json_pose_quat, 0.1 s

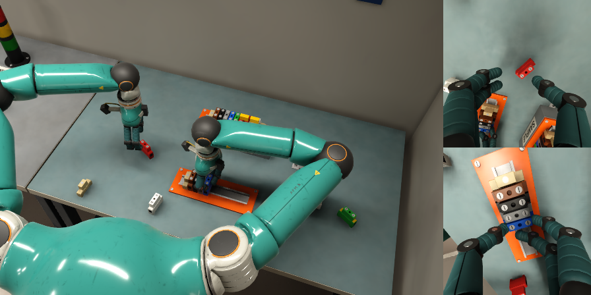R 397 -162 59, 5 -2 -100, 88 -47 5, 20, tips 0 -20 145, 12 29 149, -12 4 141. L 499 57 108, 0 1 -100, 100 1 0, 47, tips 0 32 145, 12 -31 147, -12 -31 146. Base. Camera -242 -233 1051, 61 4 -79, 8 -100 2
{"right": {"position": [0.397, -0.162, 0.059], "rotation": [0.020, 0.857, 0.515, 0.015], "gripper": 0.020, "thumb": [0.000, -0.020, 0.145], "index": [0.012, 0.029, 0.149], "middle": [-0.012, 0.004, 0.141]}, "left": {"position": [0.499, 0.057, 0.108], "rotation": [0.002, -0.704, -0.710, -0.002], "gripper": 0.047, "thumb": [0.000, 0.032, 0.145], "index": [0.012, -0.031, 0.147], "middle": [-0.012, -0.031, 0.146]}, "base": [0.000, 0.000, 0.000]}

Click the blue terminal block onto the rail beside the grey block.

{"right": {"position": [0.400, -0.167, 0.069], "rotation": [0.021, 0.858, 0.513, 0.017], "gripper": 0.023, "thumb": [0.000, -0.021, 0.144], "index": [0.012, 0.033, 0.147], "middle": [-0.012, 0.007, 0.141]}, "left": {"position": [0.499, 0.056, 0.107], "gripper": 0.046, "index": [0.012, -0.032, 0.146]}}
